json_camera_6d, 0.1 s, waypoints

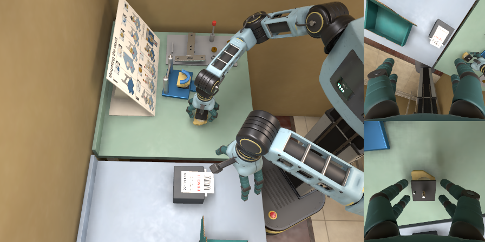R 81 -30 1249, -2 47 88, 97 20 -9, 61, tips 19 -39 131, 19 39 131, -19 38 131, -19 -38 131. L 143 126 790, -2 47 88, -43 -80 42, 112, tips 19 66 131, 19 -66 131, -19 -66 131, -19 66 131. Camera 1139, 2 -47 -88
{"right": {"position": [0.081, -0.030, 1.249], "rotation": [0.222, -0.857, 0.464, 0.975, 0.205, -0.088], "gripper": 0.061, "thumb": [0.019, -0.039, 0.131], "index": [0.019, 0.039, 0.131], "middle": [-0.019, 0.038, 0.131], "ring": [-0.019, -0.038, 0.131]}, "left": {"position": [0.143, 0.126, 0.790], "rotation": [-0.901, 0.376, -0.219, -0.434, -0.798, 0.417], "gripper": 0.112, "thumb": [0.019, 0.066, 0.131], "index": [0.019, -0.066, 0.131], "middle": [-0.019, -0.066, 0.131], "ring": [-0.019, 0.066, 0.131]}}

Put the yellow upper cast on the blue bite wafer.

{"right": {"position": [0.081, -0.031, 1.248], "rotation": [0.225, -0.857, 0.464, 0.974, 0.208, -0.088], "gripper": 0.038, "thumb": [0.019, -0.026, 0.131], "index": [0.019, 0.026, 0.131], "middle": [-0.019, 0.026, 0.131], "ring": [-0.019, -0.026, 0.131]}, "left": {"position": [0.142, 0.126, 0.790], "rotation": [-0.898, 0.380, -0.221, -0.439, -0.797, 0.415], "gripper": 0.112, "thumb": [0.019, 0.066, 0.131], "index": [0.019, -0.066, 0.131], "middle": [-0.019, -0.066, 0.131], "ring": [-0.019, 0.066, 0.131]}}
